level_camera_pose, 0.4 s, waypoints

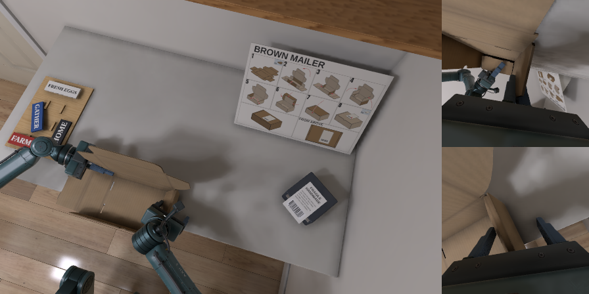R -147 962 145, 15 88 44, 85 11 -51, 86. L -350 933 271, 90 33 -28, 29 2 96, 3. Base. Camera 1792, 0 93 36, 100 0 0
R463740286515588544585511449086 L413733318590533472529502596003 B500500500

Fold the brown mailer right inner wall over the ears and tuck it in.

R463741292516582555596501471032 L412733318590533472529501596000
